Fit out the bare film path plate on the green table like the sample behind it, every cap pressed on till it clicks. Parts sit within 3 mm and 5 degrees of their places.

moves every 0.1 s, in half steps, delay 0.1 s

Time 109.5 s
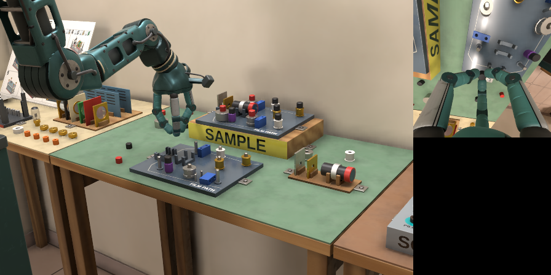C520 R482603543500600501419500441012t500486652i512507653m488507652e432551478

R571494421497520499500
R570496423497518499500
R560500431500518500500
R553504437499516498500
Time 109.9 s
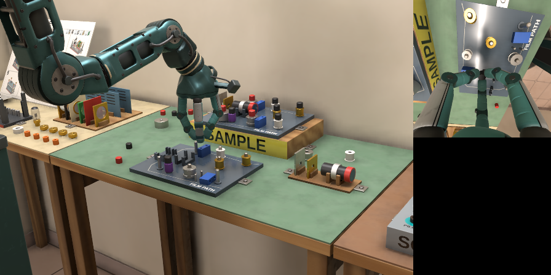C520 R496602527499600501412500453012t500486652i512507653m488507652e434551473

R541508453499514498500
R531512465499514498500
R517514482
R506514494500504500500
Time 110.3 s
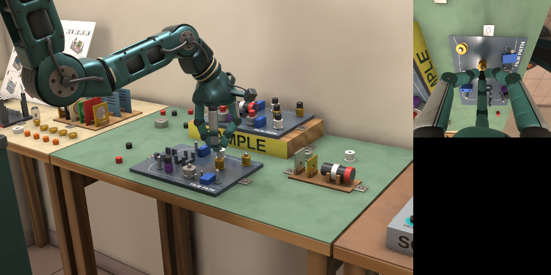C520 R504604518500600501407500462012t500486652i512507653m488507652e435551471

R500508500
hold
R500500500
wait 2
R500504500
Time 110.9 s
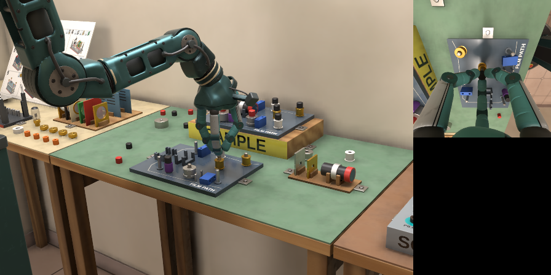C520 R505605517500600501407500463012t500486652i512507653m488507652e435551471

R498508501
R498514501
R500518500
R499514498
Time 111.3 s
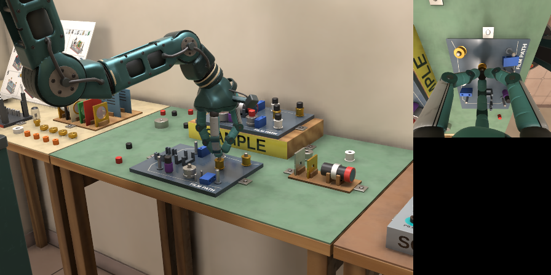C520 R504607518500600501407500463012t500486652i512507653m488507652e435551471

hold
hold
R500500500i492495496m507495496
Rt500509496i489493494m510493494
R500502500t500516491i480487486m520488487
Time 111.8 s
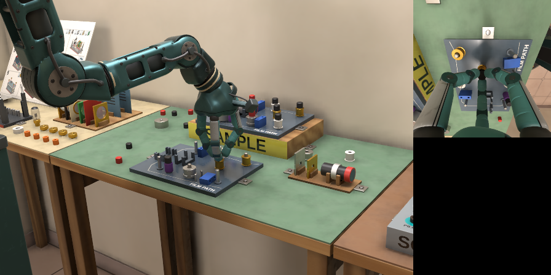C520 R504609517500600501407500463012t500486652i512507652m488507652e435551471

R500506500t500525485i470482476m529482477
R500512500t500525484i470482475m530482476
R500518500t500524485i470482475m529482476
R500524500i470482476m529482477
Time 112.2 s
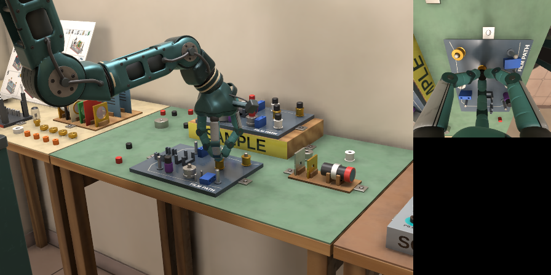C520 R505609517500600501407501463009t500487651i511507652m489506652e435551471

R498530501
R497532499
R497528499
R497514499
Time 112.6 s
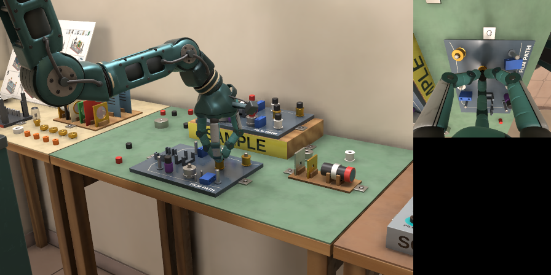C520 R505610518501600502407502463009t500488651i511507651m489507651e435551472

R497498499
R500498500
R499498498498500501500
R497498499
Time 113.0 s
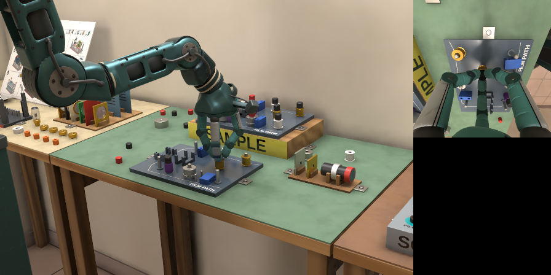C520 R505609518500600501407500463009t500488651i511507652m489507651e435551471

hold
Rt500518489i476486483m524486483
R500498500t500506497i491495495m509495495
Rt500499500i501500500m499500500
R500496500t500499500
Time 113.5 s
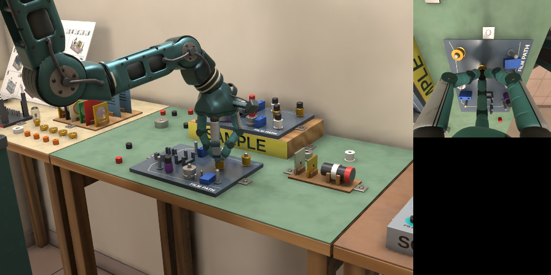C520 R504609518500600500407500463010t500487651i512507652m489507652e435551471

R500494500t500499500i501501500m499501500
R500486500t500499499i501501499m499501499
R500476500t500498499i502501499m498501499
R499464498i502501500m498501500
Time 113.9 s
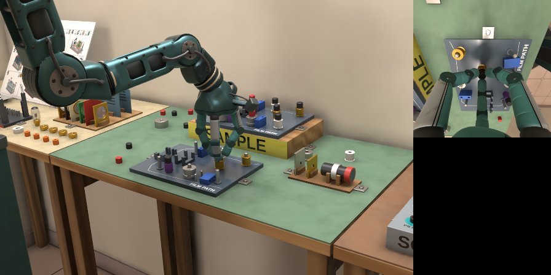C520 R504608517500600500407500463015t500484652i514508652m486508652e435551471

R500458500t500498501i503502501m497502501
R500472500t500498501
R500494500t500498501
hold
